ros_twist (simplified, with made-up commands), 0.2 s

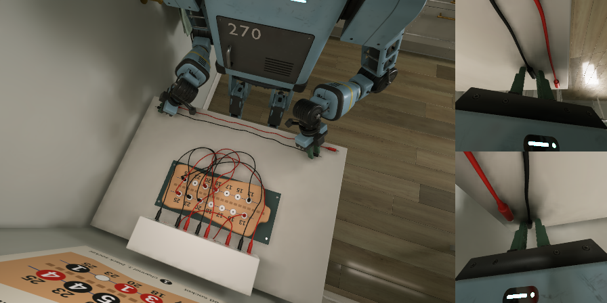R 216 -374 16, 10 -67 -73, 99 15 0, 18. L 226 281 16, 27 43 -86, -84 55 1, 24. Base. Camera 580 85 836, -30 -14 -94, -31 95 -5

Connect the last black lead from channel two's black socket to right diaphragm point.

right_twist: {linear: {x: 0.000, y: 0.000, z: 0.000}, angular: {x: 0.00, y: 0.00, z: 0.00}}
right_gripper: {position: 0.000}
left_twist: {linear: {x: 0.000, y: 0.000, z: 0.000}, angular: {x: 0.00, y: 0.00, z: 0.00}}
left_gripper: {position: 0.000}
cmd_vel: {linear: {x: 0.000, y: 0.000}, angular: {z: 0.00}}
